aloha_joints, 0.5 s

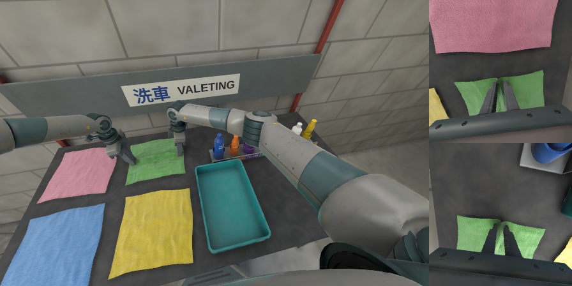R joints 69 4 -84 58 -105 77 -39, 695 52 15, -1 13 -99, -100 -5 0, 18. L joints 87 36 -120 76 -76 54 -53, 685 281 15, 1 -14 -99, 100 4 0, 18. Torso joints 762. Base. Head -12 48. Camera 132 -15 685, 65 -14 -74, -21 -98 0
[1.526, 0.634, -2.095, 1.323, -1.334, 0.936, -0.930, 0.14, 1.207, 0.065, -1.464, 1.007, -1.838, 1.337, -0.688, 0.14, 0.762, 0.000, 0.000, 0.000, -0.209, 0.837]

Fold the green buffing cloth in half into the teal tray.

[1.521, 0.634, -2.094, 1.320, -1.334, 0.933, -0.933, 0.05, 1.204, 0.061, -1.466, 0.998, -1.838, 1.334, -0.691, 0.05, 0.761, 0.000, 0.000, 0.000, -0.209, 0.836]
